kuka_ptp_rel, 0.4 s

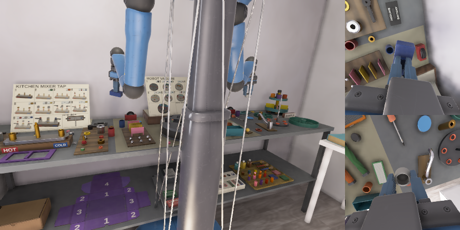R joints 55 20 100 0 -112 -48, 362 -615 236, 8 -13 -99, -13 -98 12, 33. L joints 12 8 120 0 -112 53, 498 302 251, 27 6 -96, 87 -43 22, 9. Torso joints 811. Base. Camera -695 337 422, 91 -32 -28, -32 -95 4

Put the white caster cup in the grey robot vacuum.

R: PTP_REL {A1 -0.64, A2 0.40, A3 -1.00, A4 -0.37, A5 0.42, A6 0.46}
R: GRIP(21.6)
L: PTP_REL {A1 -0.22, A2 0.67, A3 -1.38, A4 -0.14, A5 0.41, A6 0.14}
L: GRIP(0.0)
SET_base({forward -64.1, left 1.3, turn_left 0.01})
